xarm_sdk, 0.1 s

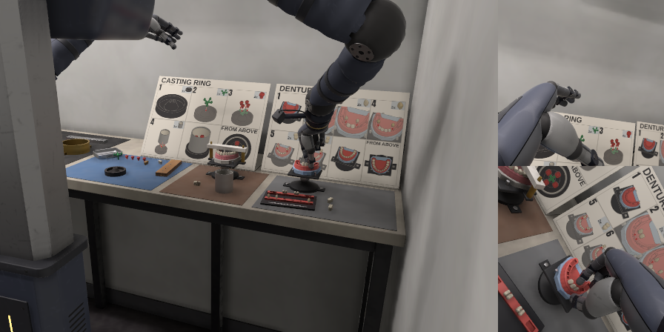R 463 -403 86, 13 -15 -98, 92 38 6, 7, tips 15 32 124, 15 63 126, 6 44 72, -10 40 66, -22 40 57. L 561 35 395, 39 -74 -55, -92 -26 -29, 96, tips 15 12 123, 21 -106 124, 4 -106 125, -13 -107 122, -28 -104 102. Base. Camera -594 -497 410, 92 23 -31, 25 -97 3
right.set_servo_cartesian([462.8, -402.7, 86.5, 176.5, 10.5, 112.0])
right.set_gripper_position(63)
right.move_thumb(15.0, 31.5, 124.1)
right.move_index(15.3, 62.9, 125.8)
right.move_middle(6.5, 44.5, 71.7)
right.move_ring(-10.1, 40.2, 65.5)
right.move_little(-22.2, 40.3, 57.3)
left.set_servo_cartesian([561.0, 35.5, 394.7, -152.2, -51.5, -96.5])
left.set_gripper_position(850)
left.move_thumb(15.0, 12.0, 123.1)
left.move_index(21.1, -105.6, 124.2)
left.move_middle(4.0, -106.2, 125.3)
left.move_ring(-12.6, -106.9, 121.5)
left.move_little(-28.1, -104.4, 102.2)
base.move(0.0, 0.0, 0.0)

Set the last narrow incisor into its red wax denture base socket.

right.set_servo_cartesian([462.0, -402.2, 94.9, 176.5, 10.5, 112.0])
right.set_gripper_position(62)
right.move_thumb(15.1, 31.6, 124.1)
right.move_index(15.2, 62.4, 125.8)
right.move_middle(6.4, 44.6, 72.9)
right.move_ring(-10.1, 40.3, 65.8)
right.move_little(-22.0, 40.4, 57.4)
left.set_servo_cartesian([560.9, 35.6, 394.7, -152.1, -51.5, -96.5])
base.move(-0.1, 0.0, 0.0)
